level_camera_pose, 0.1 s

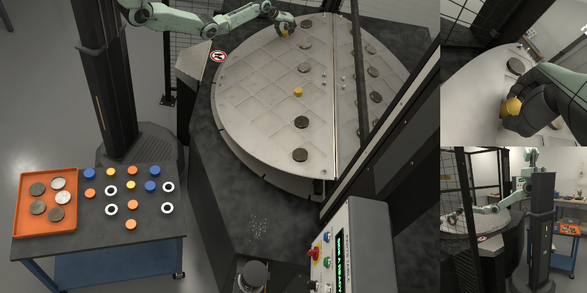R 494 1333 1769, 26 96 -4, 92 -23 32, 31, tips 19 31 148, 31 80 150, 9 81 150, -14 52 67. Base. Camera 2292, 8 81 58, 100 -9 0
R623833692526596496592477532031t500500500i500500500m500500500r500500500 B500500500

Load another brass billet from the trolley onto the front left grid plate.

R623834692526597496592477532016t500510497i498495499m499495498
